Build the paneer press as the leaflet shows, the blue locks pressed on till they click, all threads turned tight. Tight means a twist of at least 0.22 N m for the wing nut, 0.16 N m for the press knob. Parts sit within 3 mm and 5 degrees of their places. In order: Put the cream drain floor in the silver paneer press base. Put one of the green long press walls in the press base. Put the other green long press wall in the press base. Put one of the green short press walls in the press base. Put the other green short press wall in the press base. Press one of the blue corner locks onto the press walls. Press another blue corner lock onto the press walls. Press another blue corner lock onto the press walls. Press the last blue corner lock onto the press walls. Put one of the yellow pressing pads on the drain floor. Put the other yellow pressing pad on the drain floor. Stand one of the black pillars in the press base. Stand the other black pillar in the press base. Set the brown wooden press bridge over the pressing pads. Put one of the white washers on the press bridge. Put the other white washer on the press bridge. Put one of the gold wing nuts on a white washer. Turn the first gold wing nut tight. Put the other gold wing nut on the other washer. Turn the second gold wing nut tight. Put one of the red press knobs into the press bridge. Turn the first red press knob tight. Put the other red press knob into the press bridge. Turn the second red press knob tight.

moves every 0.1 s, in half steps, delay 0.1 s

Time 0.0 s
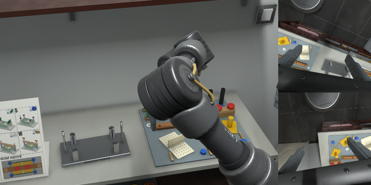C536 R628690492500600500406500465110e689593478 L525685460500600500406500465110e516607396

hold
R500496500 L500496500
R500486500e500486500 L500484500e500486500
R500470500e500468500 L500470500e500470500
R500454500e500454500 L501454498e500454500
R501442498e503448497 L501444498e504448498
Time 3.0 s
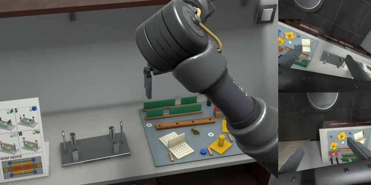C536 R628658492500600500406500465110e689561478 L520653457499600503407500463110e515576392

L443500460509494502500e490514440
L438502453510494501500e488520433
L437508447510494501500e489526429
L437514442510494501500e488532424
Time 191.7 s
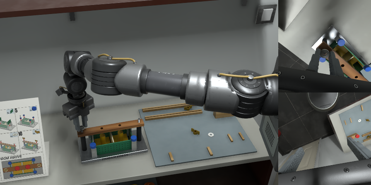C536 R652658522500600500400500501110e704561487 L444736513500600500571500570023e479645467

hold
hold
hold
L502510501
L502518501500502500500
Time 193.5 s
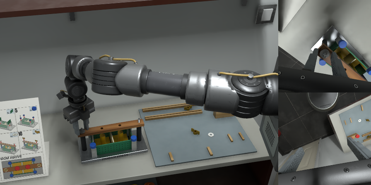C536 R652658521500600500400500501110e704561487 L444740513500600500572500569033e479646468

L510474484
L524480468
L548490447
L572500432
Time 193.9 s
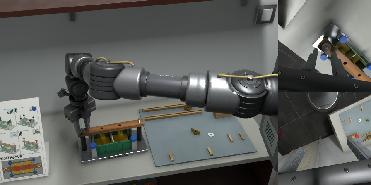C536 R652658522500600500400500501110e704561487 L447736509500600500572500569033e478645462

L599508435
L619512448
L635514471498502499500
L641516490
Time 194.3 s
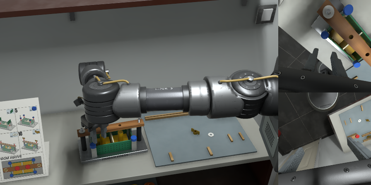C536 R652658521500600500400500501110e704561487 L469738497499600500572500569033e476650441

L643520509499502497500
L639524520499502497500
L636526530
L637528537501502498504
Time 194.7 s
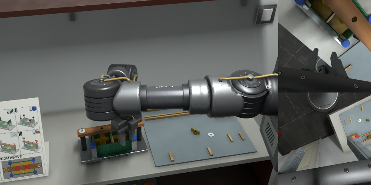C536 R652658522500600500400500501110e704561487 L492741499499600500573501568033e476649444

L636528543
L635528549501502498500
L632528552e539498651
L630528553e558500657
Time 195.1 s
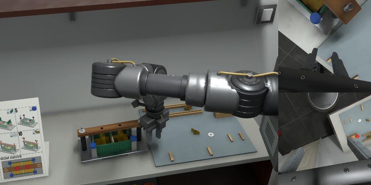C536 R652658521500600500400500501110e704561487 L520747509499600500574500567037e481648474

L627528556498502499500e569508655
L628528557e581518646
L627530561501502498500e595522636
L626530563e601524624
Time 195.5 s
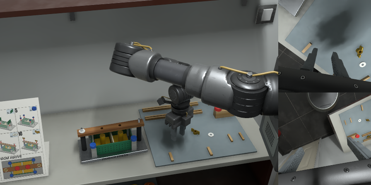C536 R652658522500600500400500501110e704561487 L541752518500600500574501567037e491649496

L625528562
L623528560500502500500
L606528554
L587528543
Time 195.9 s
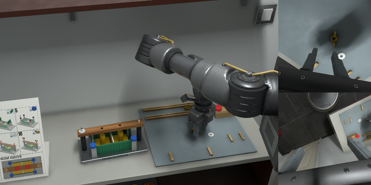C536 R652658522500600500400500501110e704561487 L564758530500600500575500566037e512654518

L558524528
L535520516
L514512507
L505504504
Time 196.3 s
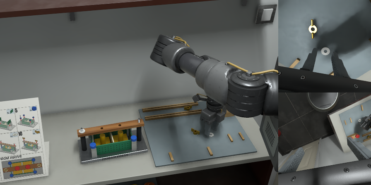C536 R652658522500600500400500501110e704561487 L575762535499600500575501566037e525659526

hold
hold
hold
L501510498
L501520498
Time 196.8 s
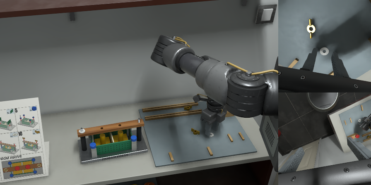C536 R652658522500600500400500501110e704561487 L575762536500600500575500566037e525659526

L499522497
L500516500
L500510500
L500504500
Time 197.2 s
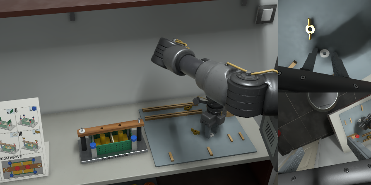C536 R652658522500600500400500501110e704561487 L575766535500600500575500566037e526662526

hold
L500502500500500500463
hold
hold
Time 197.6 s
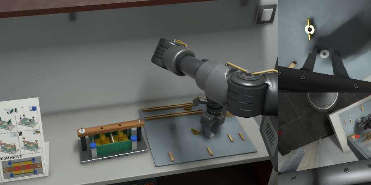C536 R652658521500600500400500501110e704561487 L575766535500600500575500566037e526662526

hold
hold
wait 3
L500486500
L496470499
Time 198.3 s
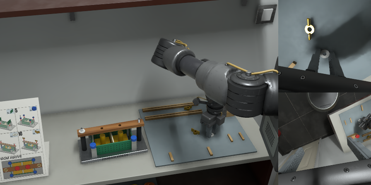C536 R652658521500600500400500501110e704561487 L575766535500600500575500566023e526662526

L482456498e479462495
L462454493e463456485
L433454492
L405456488500498500500
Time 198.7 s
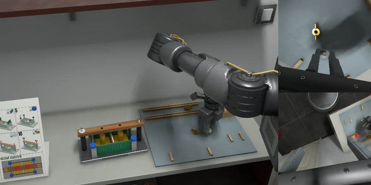C536 R653658522500600500400500501110e704561487 L571758535500600500575500566023e522656525

L380456486
L368452484498498499500
L365446485500496500500
Re499500502 L368440484e411456395
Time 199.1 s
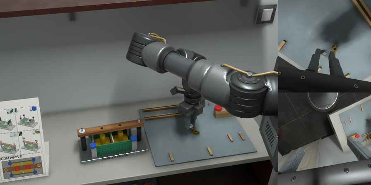C536 R652658522500600500400500501110e705561487 L545748532500600500574500567023e500647507

L369434482e425460394
L368432484499498502500e432464392
L368440484499496502500e443476396
L370452485
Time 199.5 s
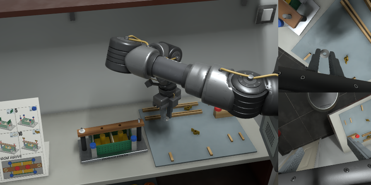C536 R652658522500600500400500501110e705561487 L524737529500600501573499568023e488642491

L384474485
L407490489500498500500
L439500494
L463502498499498502500
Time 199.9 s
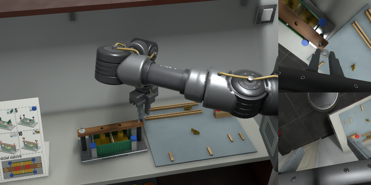C536 R652658521500600500400500501110e705561488 L502732527501600501572499569023e481641474

L484502499
hold
L498500499
hold
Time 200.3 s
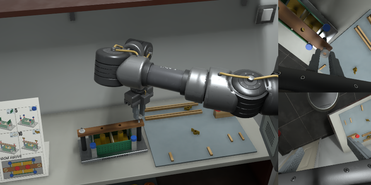C536 R652658522500600500400500501110e705561488 L500733526500600500572500570023e481641473

hold
L500508500
L500514500
L500518500
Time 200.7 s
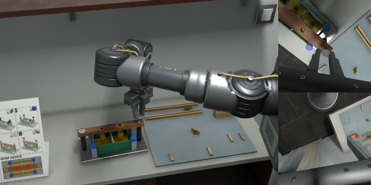C536 R652658521500600500400500501110e705561488 L499733526500600500572500570023e481641474

L500516500
L500510500
hold
hold
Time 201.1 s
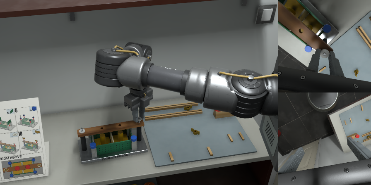C536 R652658522500600500400500501110e705561488 L499736527500600500572500570023e481642474

L500510500
L500518500
L500522500
L500516500
L500510500
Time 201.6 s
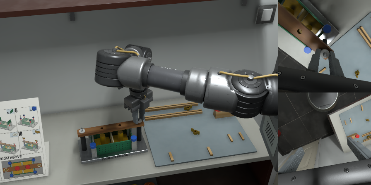C536 R652658522500600500400500501110e705561488 L499739527500600500572500570023e481643475

hold
hold
hold
hold
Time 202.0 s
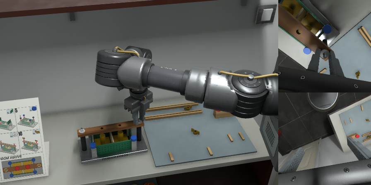C536 R652658521500600500400500501110e705561488 L499740526500600500572500570023e481643475

L500502500500500500511
hold
hold
hold
L500496500
